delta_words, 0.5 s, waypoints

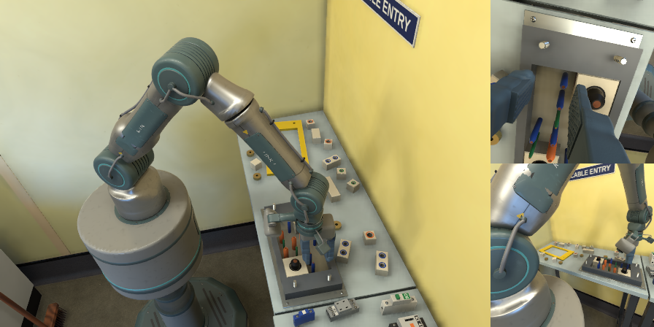R 76 885 587, -1 100 -1, -100 -1 -4, 42. Base. Camera 973, -7 67 74, 99 11 0

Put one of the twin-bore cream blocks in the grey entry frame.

R right 170 down 18 near 10 cw 17 tipright 1 B500500500
